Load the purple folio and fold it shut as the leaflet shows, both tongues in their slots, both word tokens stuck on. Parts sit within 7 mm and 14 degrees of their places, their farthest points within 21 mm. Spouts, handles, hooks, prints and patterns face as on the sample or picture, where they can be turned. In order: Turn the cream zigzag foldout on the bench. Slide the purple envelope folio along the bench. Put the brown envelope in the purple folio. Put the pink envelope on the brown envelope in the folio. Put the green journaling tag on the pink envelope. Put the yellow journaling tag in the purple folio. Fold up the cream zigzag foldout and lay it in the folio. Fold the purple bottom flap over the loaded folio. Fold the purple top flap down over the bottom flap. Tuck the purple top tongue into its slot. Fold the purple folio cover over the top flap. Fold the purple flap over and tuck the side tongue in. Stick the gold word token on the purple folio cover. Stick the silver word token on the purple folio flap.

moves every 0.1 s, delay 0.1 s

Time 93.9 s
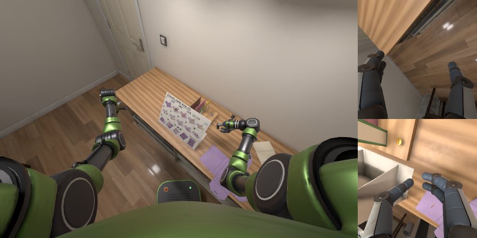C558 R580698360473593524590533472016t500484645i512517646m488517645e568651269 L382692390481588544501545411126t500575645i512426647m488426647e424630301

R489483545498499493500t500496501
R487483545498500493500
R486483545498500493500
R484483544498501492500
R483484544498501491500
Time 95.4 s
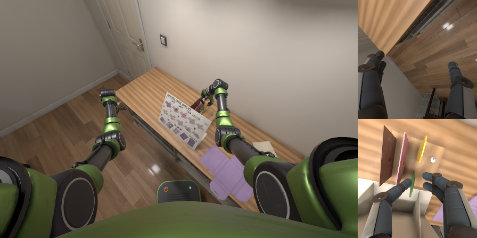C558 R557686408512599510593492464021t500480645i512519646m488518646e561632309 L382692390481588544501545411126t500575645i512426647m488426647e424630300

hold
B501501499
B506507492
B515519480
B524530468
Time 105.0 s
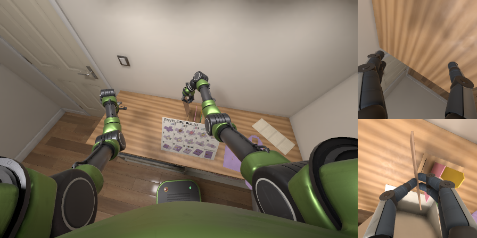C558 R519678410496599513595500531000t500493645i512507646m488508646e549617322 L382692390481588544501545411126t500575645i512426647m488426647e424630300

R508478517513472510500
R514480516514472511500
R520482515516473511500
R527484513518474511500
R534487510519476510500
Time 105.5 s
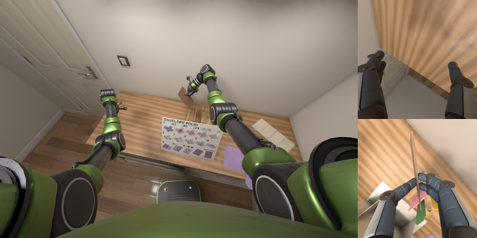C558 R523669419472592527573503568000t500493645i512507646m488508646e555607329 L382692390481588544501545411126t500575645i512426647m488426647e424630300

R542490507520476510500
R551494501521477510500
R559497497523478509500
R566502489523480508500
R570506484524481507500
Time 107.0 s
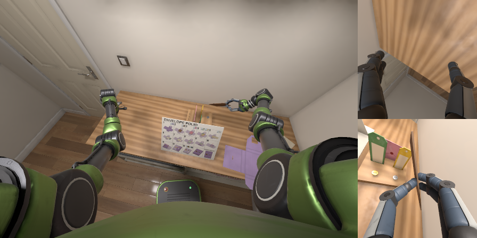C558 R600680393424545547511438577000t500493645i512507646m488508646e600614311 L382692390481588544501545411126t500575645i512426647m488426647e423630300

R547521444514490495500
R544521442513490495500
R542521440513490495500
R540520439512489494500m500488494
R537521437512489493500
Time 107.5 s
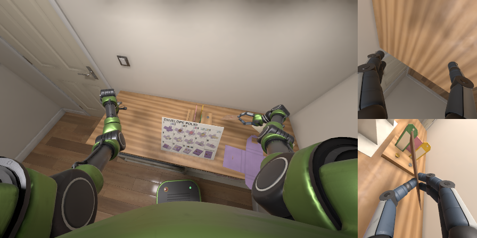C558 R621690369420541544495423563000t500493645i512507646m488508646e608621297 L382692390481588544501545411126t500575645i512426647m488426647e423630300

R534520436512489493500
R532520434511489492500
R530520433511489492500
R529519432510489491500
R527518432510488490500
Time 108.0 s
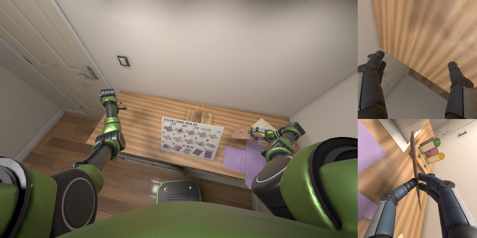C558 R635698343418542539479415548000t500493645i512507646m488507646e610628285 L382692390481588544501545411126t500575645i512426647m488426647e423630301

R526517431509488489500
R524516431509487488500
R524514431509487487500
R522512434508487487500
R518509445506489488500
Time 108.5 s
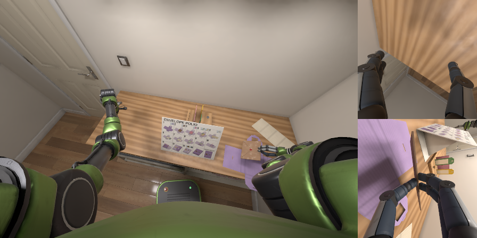C558 R648707311420552530455415528000t500493645i512507646m488507646e608636268 L382692391481588544501545411126t500575645i512426647m488426647e423630301

R512505460504492491500
R507502476503495494500
R503501487
hold
hold
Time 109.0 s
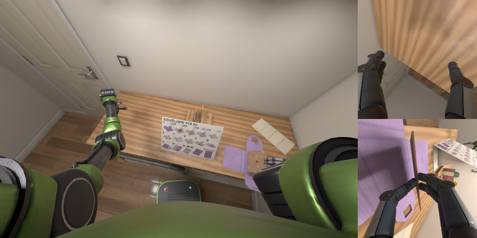C558 R653709297423559525444419518000t500493645i512507646m488507646e606638263 L382692391481588544501545411126t500575645i512426647m488426647e423629301

hold
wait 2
R498499499
R497499499
hold
hold
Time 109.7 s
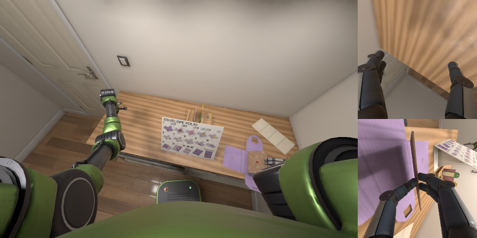C558 R653709297423559525444419518000t500493645i512507646m488507646e606638263 L382692391481588544501545411126t500575645i512426647m488426647e423630301

R499499499
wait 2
R499505499t500511495i500491496m500490496
R499511499t500509496i500492497m500492496
R500516499t500507497i500494497m500493497
R501516499500500499500t500506498i500494498m500494498
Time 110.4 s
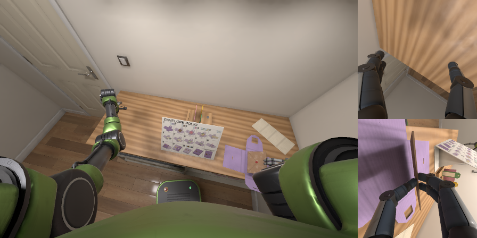C558 R653712297423559525444419518000t500492645i512508646m488508646e607638263 L382692391481588544501545411126t500575645i512426647m488426647e423629301

R504515498499500497500
R506514497498500494500t500505498i500495498m500495498
R508513497498500493500
R508514496498500492500i500496498
R508514496498500492500t500505498m500496498
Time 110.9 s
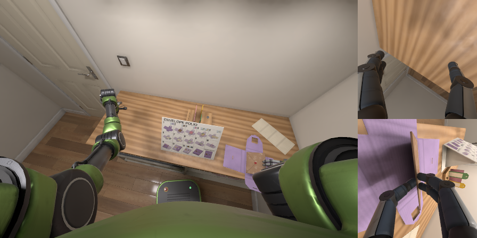C558 R656719296427565524439424520000t500491645i512507646m488507646e609636264 L382692391481588544501545411126t500575645i512426647m488426647e423629301

R507515497498500492500
R506515497497500492500
R505515497497500492500
R504514498498500492500i500497499m500497499
R503513498498500493500
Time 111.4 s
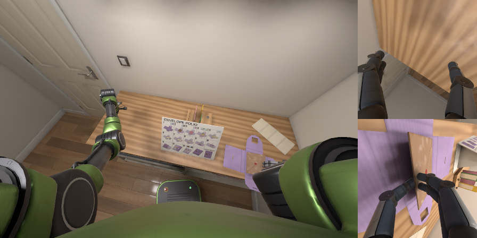C558 R659726295435573521430432523001t500489646i512508646m488507646e607637264 L382692391481588544501545411126t500575645i512426647m488426647e423629301

R501510498499500495500
R500506498499500497500
hold
hold
hold
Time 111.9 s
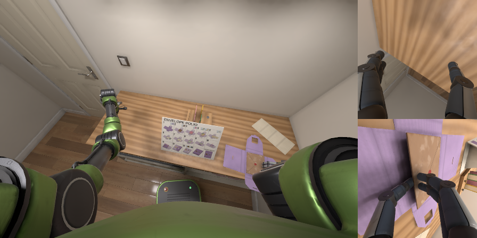C558 R659729294438576520428435524003t500487647i512508646m488508646e607638264 L382692391481588544501545411126t500575645i512426647m488426647e423629301

R501500499t500510496i500498500m500498500
R502500499499500498500t500508497
R502499499498500494500t500503499i500499500m500499500
R500499500497500490500t500499500i500501500m500501500
R498499500496500487500t500498500i500502500m500502500
R497498500496500486500t500497500i500503500m500503500
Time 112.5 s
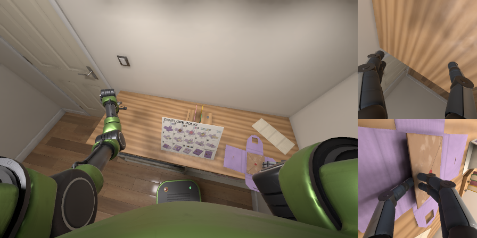C558 R660729294444581518423441525007t500485648i512509646m488509646e600641263 L382692391481588544501545411126t500575645i512426647m488426647e423629301

R497498500496500486500t500497499i500504500m500504500
R497499500496500487500t500497498i500506500m500505500
R498500500496500487500t500499498i500504500
R499500499496500487500t500501498
R501499499496500489500t500502499
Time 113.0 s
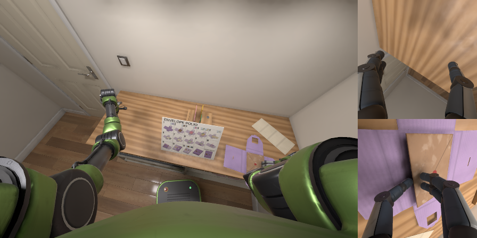C558 R660729295460591513414458528015t500482646i512514646m488514646e590647262 L382692391481588544501545411126t500575645i512426647m488426647e423629301

R503496498497500492500t500498500i500504501m500505501
R506488497499500495500t500497500i500504500
R507479496
R507474496500500499500
R505474497i500501500
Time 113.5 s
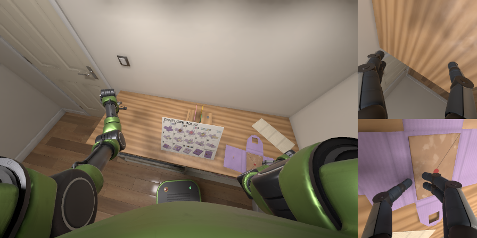C558 R662725294471595510409469529021t500480645i512518646m488519647e584649260 L382692391481588544501545411126t500575645i512426647m488426647e423629301

R503480498
R502488498
hold
R500497499
hold
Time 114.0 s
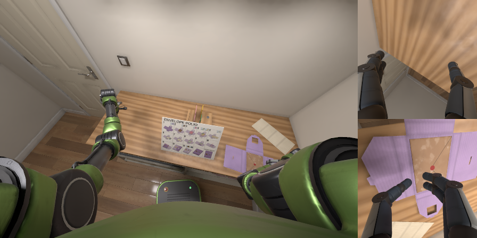C558 R663719293471595510409469529022t500480645i512519646m488519647e585649260 L382692391481588544501545411126t500575645i512426647m488426647e423629301

hold
hold
R492499511500500503500
R484499524499499507500
R474495541498497510500
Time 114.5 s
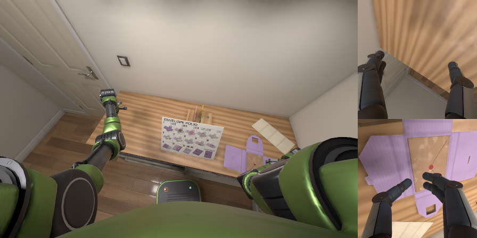C558 R661718297468594509410466529022t500480645i512519646m488519647e585648262 L382692391481588544501545411126t500575645i512426647m488426647e423630301

R468492553498496511500
R464487561497495511500
R463483564497495510500
R462479564496495508500
R461477563496495506500
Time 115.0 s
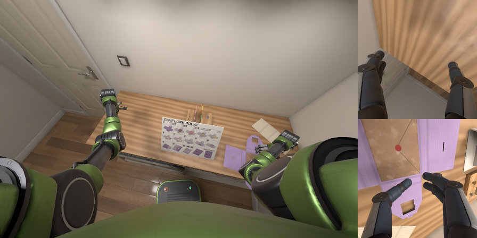C558 R646713322453588502415455525022t500480645i512519646m488519647e589645273 L382692391481588544501545411126t500575645i512426647m488426647e423629301

R460475561496495504500
R459474560496495503500
R456474558496495502500
R454474557497495501500
R452473554497496500500
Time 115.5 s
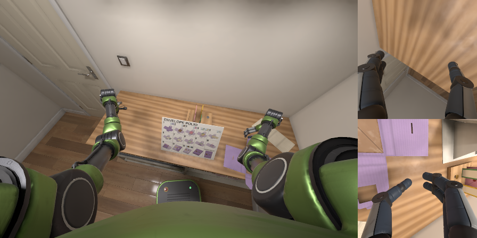C558 R627702349450586492414453521022t500480645i512519646m488519647e587639288 L382692390481588544501545411126t500575645i512426647m488426647e423630301

R450473552497496499500
R447473549497496498500
R444474548498496497500
R442474545499496497500
R440475543499497496500
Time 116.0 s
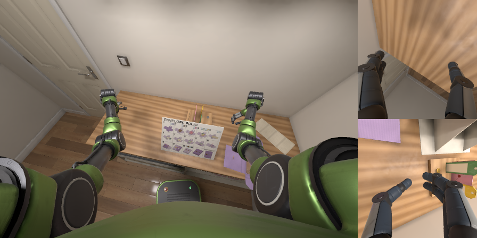C558 R604691371454588486412457518022t500480645i512519646m488519647e580633302 L382692390481588544501545411126t500575645i512426647m488426647e424630300

R438476539499497496500
R436477537500498495500
R434478533501498494500
R432480530502498493500
R429483527502499493500
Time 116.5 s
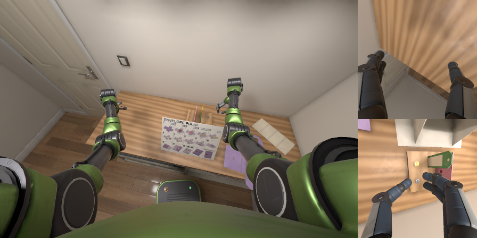C558 R576681387463591484407465514022t500480645i512519646m488519647e567627313 L382692390481588544501545411126t500575645i512426647m488426647e424630300

R427487524503500492500
R426492520505501491500
R427501515507502489500
R434518508509505488500
R446534502510507487500
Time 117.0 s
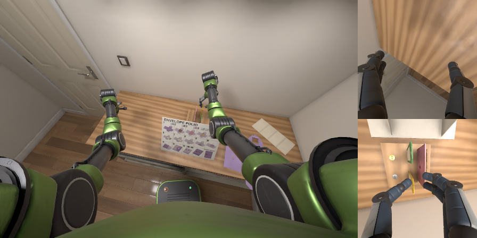C558 R545680396477597492403479514022t500480645i512519646m488519647e550624317 L382692390481588544501545411126t500575645i512426647m488426647e424630300

R467539497509507489500
R486534495507506492500
R498522495
R502513496502502498500
R502505497
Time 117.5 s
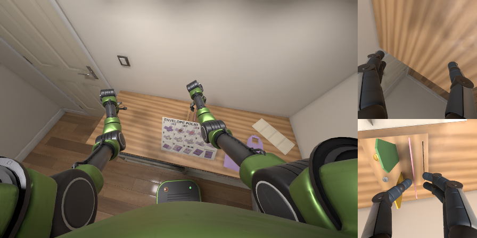C558 R537694396488599502403488521022t500480645i512519646m488519647e543626313 L382692390481588544501545411126t500575645i512426647m488426647e424630300

hold
hold
hold
hold
hold
R503499498
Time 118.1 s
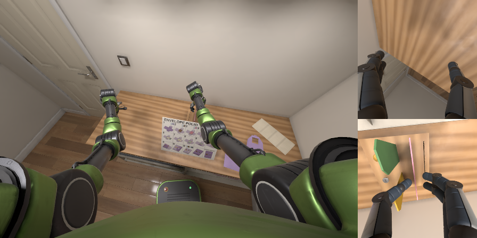C558 R537694396489599502403489521022t500480645i512519646m488519647e543627313 L382692390481588544501545411126t500575645i512426647m488426647e424630300

hold
hold
hold
hold
R502506499
R502513499
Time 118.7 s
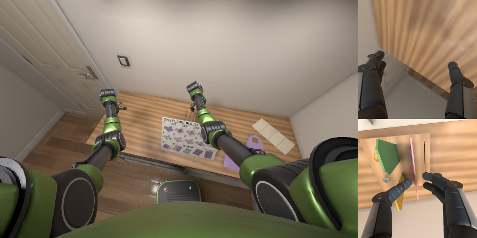C558 R537695395489599502403489521022t500480645i512519646m488519647e544627313 L382692390481588544501545411126t500575645i512426647m488426647e424630300

R502517499
R502516499
R502515498
R501513498
R501508498
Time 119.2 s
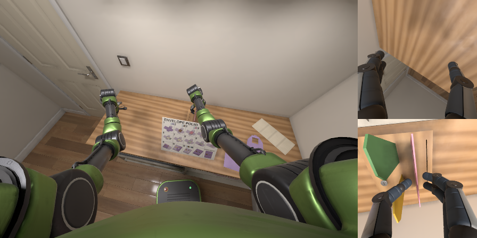C558 R538702395489599502403489521022t500480645i512519646m488519647e544625314 L382692390481588544501545411126t500575645i512426647m488426647e424630300

hold
hold
Rt500504500i500496500m500495500
Rt500505500m500494500
Rt500505500i500495500m500494500
Rt500505500i500495500m500494500
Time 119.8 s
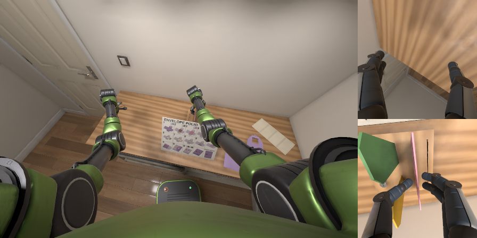C558 R538703396489599502403489521015t500483645i512516646m488515647e543625315 L382692390481588544501545411126t500575645i512426647m488426647e424630300

Rt500505500i500495500m500494500
Rt500505500i500495500m500494499
Rt500505500i500495500m500494499
Rt500505500i500495500m500495500
Rt500501500i500495500m500499500
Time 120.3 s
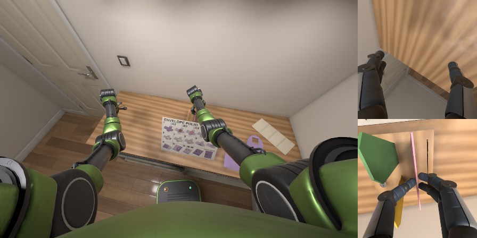C558 R538703396489599502403489521001t500490646i512509647m488508647e543625315 L382692390481588544501545411126t500575645i512426647m488426647e424630300

Rt500503498i500498499m500497498
Rt500509495i500495497m500493496
Rt500515492i500491495m500489494
Rt500516492i500489495m500488494
Rt500515493
Rm500488495
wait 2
R501490499 L504491509503502502500
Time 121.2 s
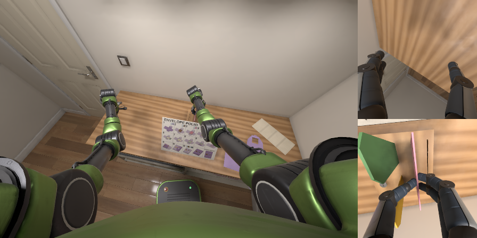C558 R538703396489599502403489521000t500492644i512507646m488507646e543625315 L382692390481588544501545411126t500575645i512426647m488426647e424630300

R501480499 L508482521506504504500
R500468499500501501500 L513470536510507506500
R499462501501502502500 L517464543511508507500
R496463507504508506500 L517465541511508506500
R492469515506515511500 L514471531509506505500
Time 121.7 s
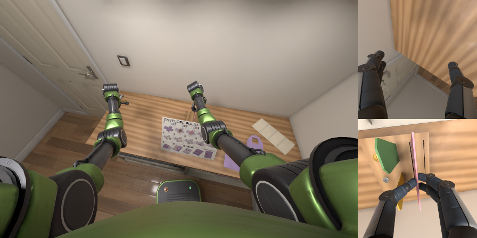C558 R537691397486599504404486524000t500492644i512507646m488507646e544627313 L387681405479580556490555417126t500575645i512426647m488426647e427626305

R491477518507521515500 L509482517
R492482518507524517500 L505491507503502501500
R495487515506526517500 L502497501
R498489513505527517500
R501490511504527517500
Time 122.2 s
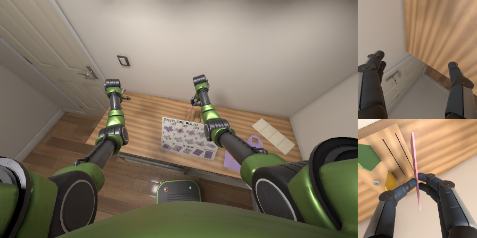C558 R533683405468592522424461553000t500492644i512507646m488507646e548625315 L389676410479577561486559421126t500575645i512426647m488426647e428626306

R505491511503527517500
R508490511502526518500
R510490511501526518500
R513489510501527517500
R514487510500527517500
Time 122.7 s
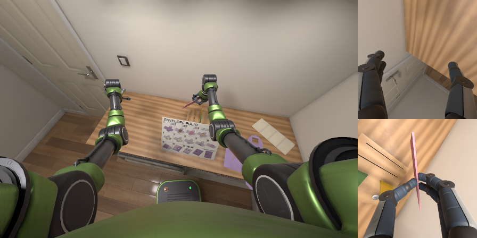C558 R535679410459583538459446573000t500493644i512507646m488507646e554626315 L389676410479577561486559421126t500575645i512426647m488426647e428626306

R517485509500527517500t500513494i500488494m500487493
R519484509499527517500
R521483508499526518500
R522482508498526518500
R522481507498524517500
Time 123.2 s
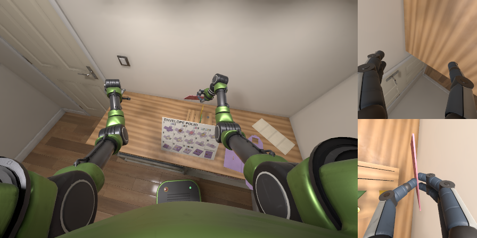C558 R543673415458572555507442581000t500493644i512507646m488507646e561628313 L389676410479577561486559421126t500575645i512426647m488426647e428626306

R520483505498520515500
R513488503499513510500
hold
hold
hold
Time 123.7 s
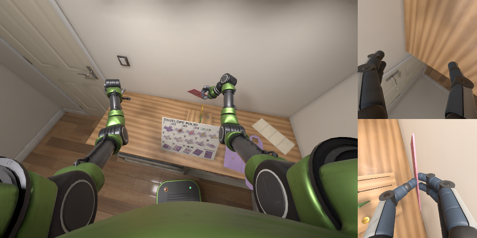C558 R549667418460567563534447578000t500493644i512507646m488507646e565629311 L389676410479577561485559421126t500575645i512426647m488426647e427626306

R500499498
hold
hold
L501498498
L501498497
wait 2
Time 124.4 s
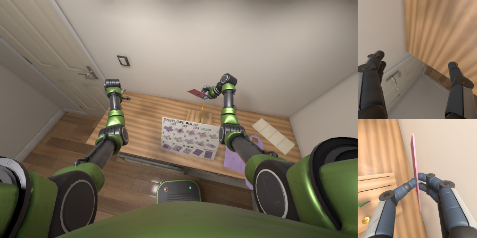C558 R549667418460567563534447578000t500493644i512507646m488507646e565630311 L389676409479577561486559421126t500575645i512426647m488426647e428626306

hold
B500499500
Rt500512495 B497493497
B491482492
B484470487
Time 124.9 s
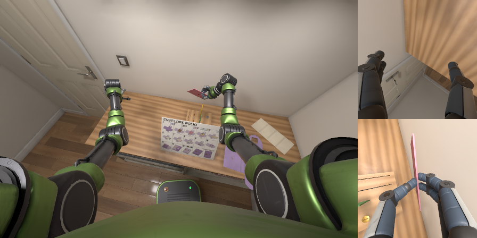C558 R550667417461567563534447578000t500492645i512507646m488507646e568630309 L390677409480577561486559421126t500575645i512426647m488426647e431626305

B479459482
B475451478
B473447477
B472447477
B474451478
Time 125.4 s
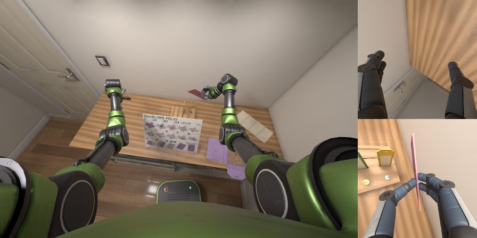C558 R549667417460567563534447578000t500492645i512507646m488507646e561630312 L389675409479576561485559421126t500575645i512426647m488426647e423626306

B478457481
B483466485
B488477490
B494490495
B498493497
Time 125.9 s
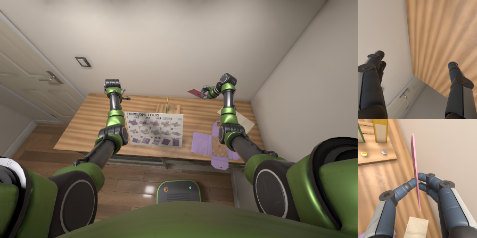C558 R548667418460567563534447578000t500492645i512507646m488507646e562630312 L388675410479576561485559421126t500575645i512426647m488426647e424626307

B497485494
B493470489
B489458484
B487448481
B485443479
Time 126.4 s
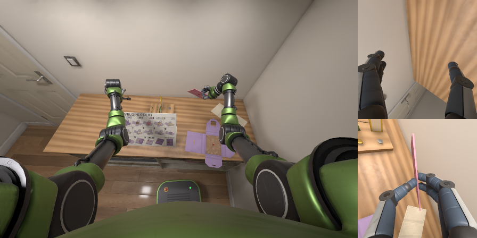C558 R551667417461567563534447578000t500492645i512507646m488507646e569630309 L392676409480577561486559421126t500575645i512426647m488426647e431626305

B485442479
B486446480
Rt500512495i500487493m500487494 B488453482
B490463486
B493475490
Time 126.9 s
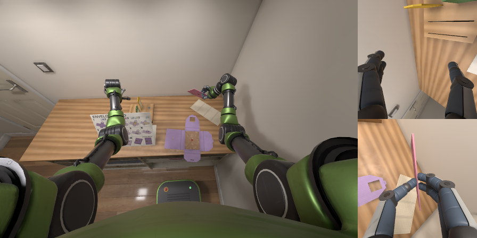C558 R548668418460567563534447578000t500492645i512507646m488507646e561630311 L388675410479576561485559421126t500575645i512426647m488426647e423626306

B497488495
hold
hold
hold
hold
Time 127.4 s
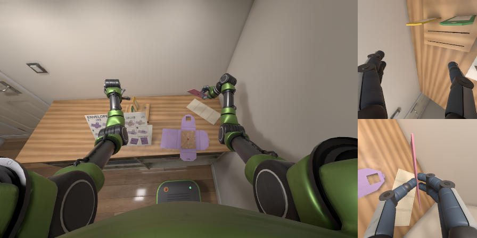C558 R549667418460567563534447578000t500492645i512507646m488507646e565630311 L389676410479577561486559421126t500575645i512426647m488426647e428626306

hold
R493502494494504505500
R481506491488508510500
R472511486483511513500
R473516481479513515500
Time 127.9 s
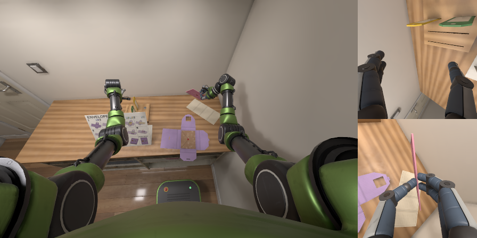C558 R543670416459570558544460580000t500492645i512507646m488507646e563629311 L389676409479577561485559421126t500575645i512426647m488426647e427626306

R479519474477514515500
R486522468476514516500
R493524463476514515500
R498525460476514515500
R501526457476513515500
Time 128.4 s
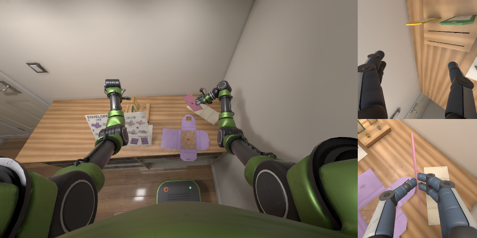C558 R537680402453578541566501575000t500492645i512507646m488507646e564634306 L389676409479577561486559421126t500575645i512426647m488426647e428626306

R502526454476513515500
R502527451475513515500
R503528449475513515500
R502528448475513515500
R502527447476513515500
